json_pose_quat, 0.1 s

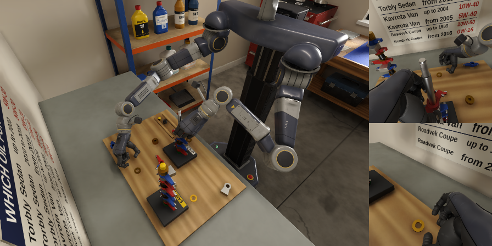R 670 -59 54, -17 44 -88, 94 34 0, 22, tips 16 21 106, 17 73 108, 6 43 74, -10 40 66, -22 39 60. L 458 10 185, 10 -46 -88, -98 -21 0, 18, tips 15 -24 124, 15 -69 125, 6 -43 74, -10 -41 66, -21 -39 59. Base. Camera 792 462 808, -43 -55 -72, -79 61 1
{"right": {"position": [0.670, -0.059, 0.054], "rotation": [0.201, -0.555, -0.795, -0.139], "gripper": 0.022, "thumb": [0.016, 0.021, 0.106], "index": [0.017, 0.073, 0.108], "middle": [0.006, 0.043, 0.074], "ring": [-0.010, 0.040, 0.066], "little": [-0.022, 0.039, 0.060]}, "left": {"position": [0.458, 0.010, 0.185], "rotation": [0.152, 0.754, -0.611, 0.187], "gripper": 0.018, "thumb": [0.015, -0.024, 0.124], "index": [0.015, -0.069, 0.125], "middle": [0.006, -0.043, 0.074], "ring": [-0.010, -0.041, 0.066], "little": [-0.021, -0.039, 0.059]}, "base": [0.000, 0.000, 0.000]}

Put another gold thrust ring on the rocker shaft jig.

{"left": {"position": [0.458, 0.010, 0.186], "gripper": 0.012, "thumb": [0.015, -0.026, 0.124], "index": [0.015, -0.064, 0.125], "middle": [0.006, -0.044, 0.073], "ring": [-0.010, -0.041, 0.065], "little": [-0.022, -0.039, 0.059]}}
